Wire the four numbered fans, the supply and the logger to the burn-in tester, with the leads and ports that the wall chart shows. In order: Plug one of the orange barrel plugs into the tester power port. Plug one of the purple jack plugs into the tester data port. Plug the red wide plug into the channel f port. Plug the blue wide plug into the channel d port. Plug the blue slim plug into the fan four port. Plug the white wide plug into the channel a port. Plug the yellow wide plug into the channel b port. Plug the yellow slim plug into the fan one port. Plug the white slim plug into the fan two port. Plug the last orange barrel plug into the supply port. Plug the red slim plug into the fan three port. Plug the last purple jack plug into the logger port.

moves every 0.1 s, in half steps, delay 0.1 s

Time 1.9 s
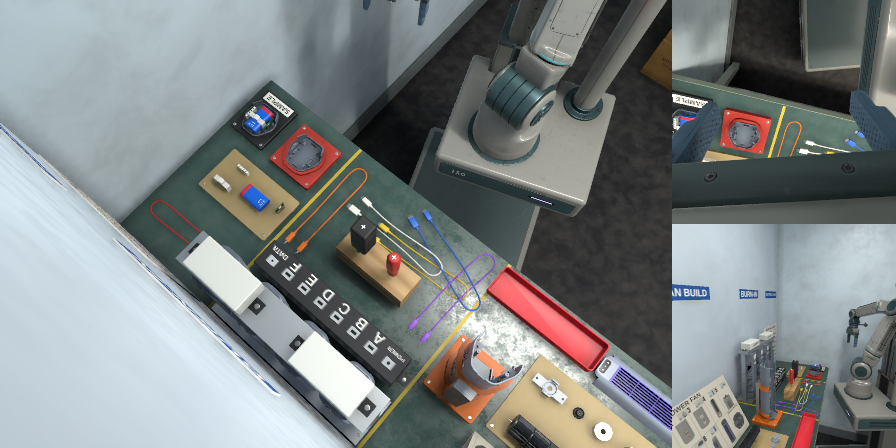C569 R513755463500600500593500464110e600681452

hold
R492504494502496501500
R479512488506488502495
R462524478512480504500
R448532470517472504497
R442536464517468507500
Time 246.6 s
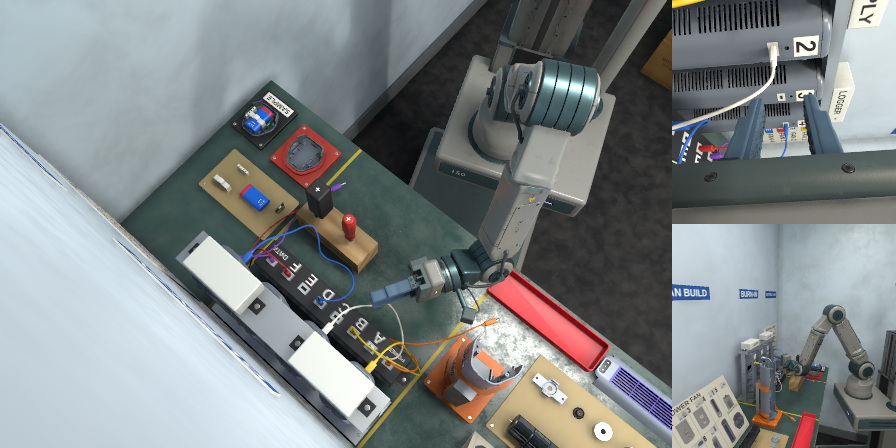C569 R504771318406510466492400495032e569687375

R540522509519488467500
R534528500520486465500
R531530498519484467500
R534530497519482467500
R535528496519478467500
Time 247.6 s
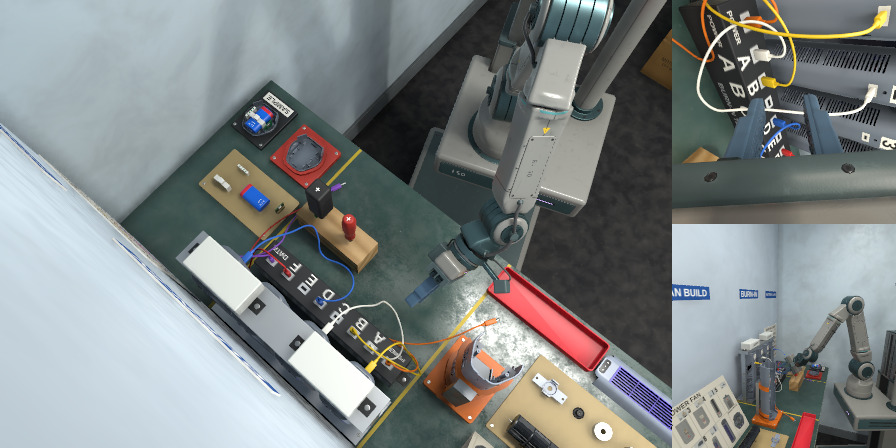C569 R523784317440564452452423457032e572677399

R538526495514470470500
R540530496513470472500
R540530496513470472500
R541532497513470472500
R541534497511470471500
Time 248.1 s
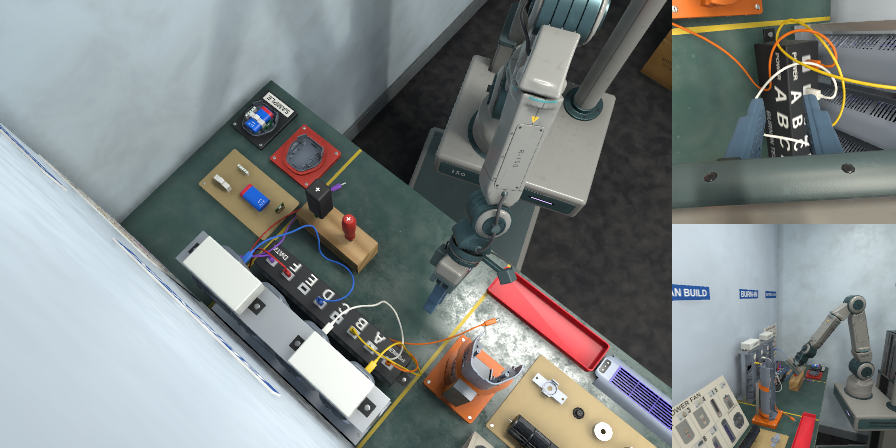C569 R533790316471580448449441437032e571677401

R542538500513470472500
R540540502514470470500
R540540502515470472500
R539542503515472472500
R540542502517472473500
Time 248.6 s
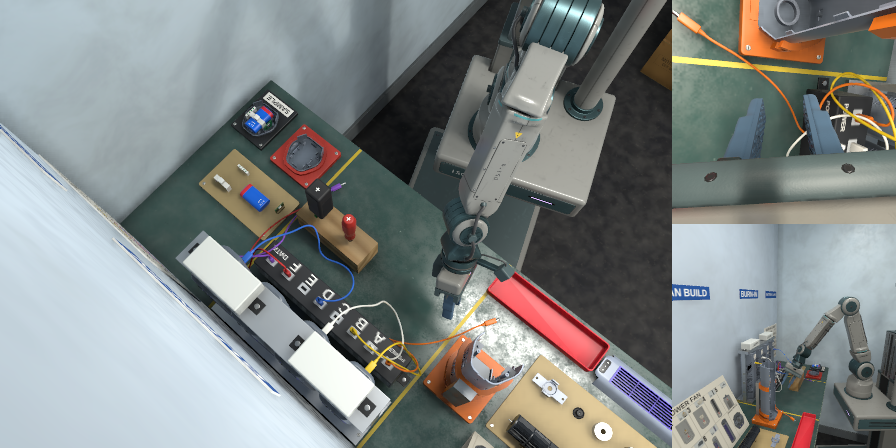C569 R544801316508589456457463418032e567679392

R542542500517472473500
R540542502517472476500
R540542502519470477500
R542540500520470475500
R540540499522470476500e471540437
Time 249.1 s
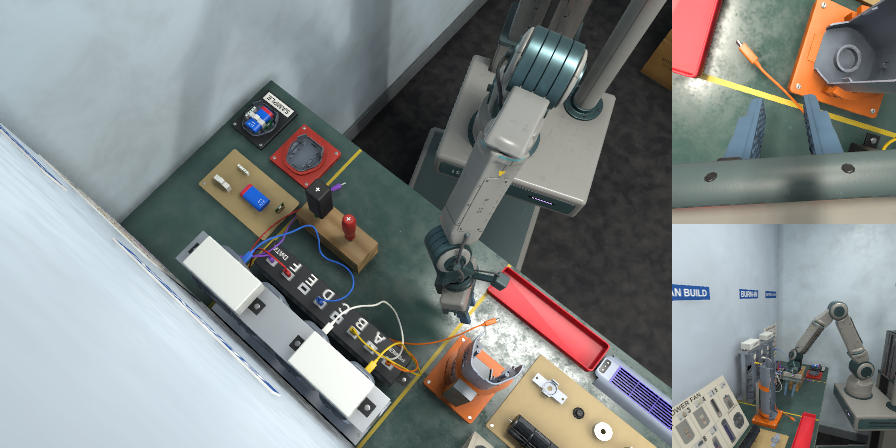C569 R555811316537590476474486405032e562687377

R539544501521472478500e472544439
R538554502518476481500
R537564499515482486500
R530562499509488491500
R520552500
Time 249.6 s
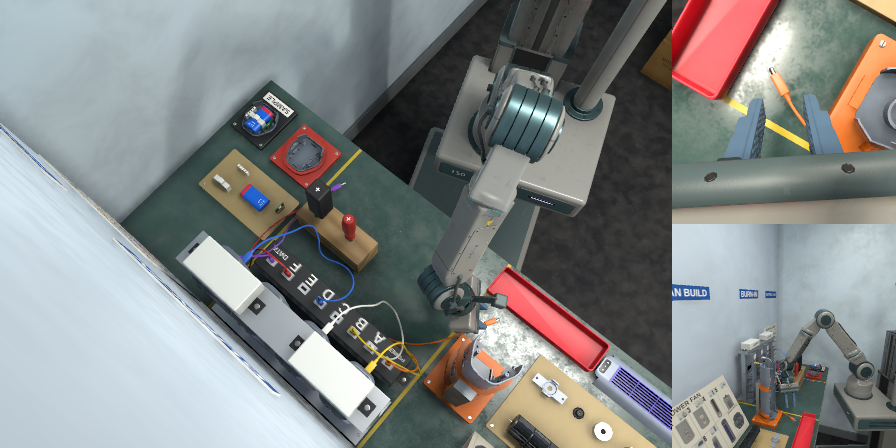C569 R563824316550586495489500401032e556699362

R509530501
hold
hold
hold
hold
R503504500498506496500
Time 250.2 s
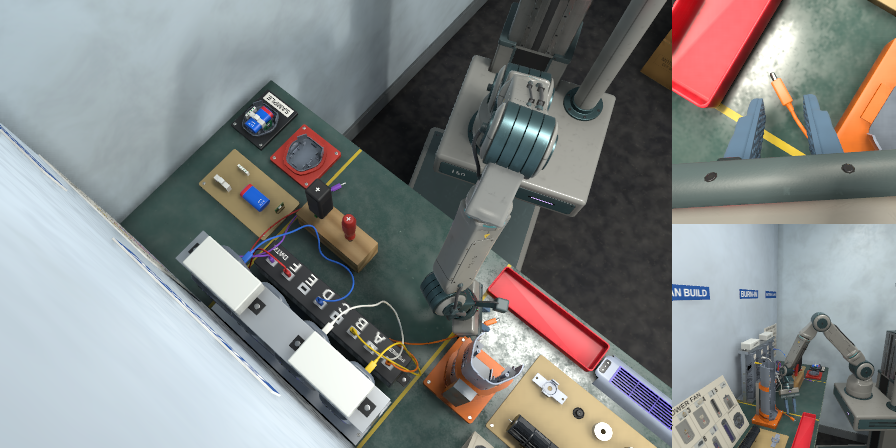C569 R564828317551586495489500401032e555701360

R507506497497510490500
R510510500498514486500
R509510501498514486497
R509510501498514486500
R507510500498514486500
